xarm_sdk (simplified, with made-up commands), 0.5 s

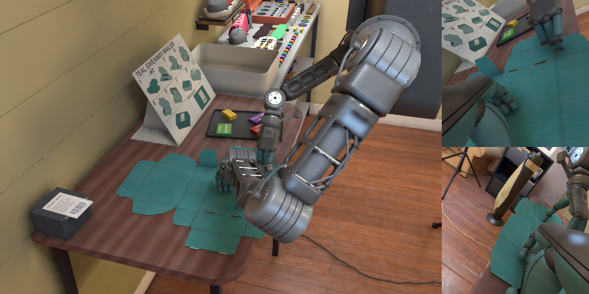R 322 -174 839, 0 11 -99, -5 99 11, 29, tips 16 17 107, 16 77 108, 6 44 74, -10 41 66. L 388 32 857, 0 -1 -100, -57 82 -1, 75, tips 16 -2 124, 21 -92 125, 4 -92 124, -12 -94 122. Base. Camera 71 1099 1741, 26 -80 -54, -95 -30 -2
right.set_servo_cartesian([322.3, -174.0, 839.1, 173.9, 0.4, -177.1])
right.set_gripper_position(258)
right.move_thumb(16.2, 16.6, 106.8)
right.move_index(15.9, 77.4, 107.7)
right.move_middle(5.7, 44.0, 74.1)
right.move_ring(-10.3, 40.6, 66.4)
left.set_servo_cartesian([387.6, 32.0, 856.6, -179.6, -0.3, -145.5])
left.set_gripper_position(662)
left.move_thumb(15.6, -2.2, 124.1)
left.move_index(21.0, -91.7, 125.5)
left.move_middle(3.7, -92.3, 124.5)
left.move_ring(-12.4, -93.8, 121.8)
base.move(0.0, 0.0, 0.0)

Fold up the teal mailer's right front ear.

right.set_servo_cartesian([319.4, -163.5, 841.3, 173.6, 0.2, -177.1])
right.set_gripper_position(263)
right.move_thumb(15.9, 16.6, 107.0)
right.move_index(15.8, 76.8, 107.3)
right.move_middle(5.7, 44.0, 74.0)
right.move_ring(-10.3, 40.6, 66.5)
left.set_servo_cartesian([383.2, 36.5, 846.0, -179.7, -0.2, -145.5])
left.set_gripper_position(668)
left.move_thumb(15.5, -1.6, 124.2)
left.move_index(21.0, -92.6, 125.1)
left.move_middle(3.7, -92.2, 124.9)
left.move_ring(-12.5, -93.6, 121.8)
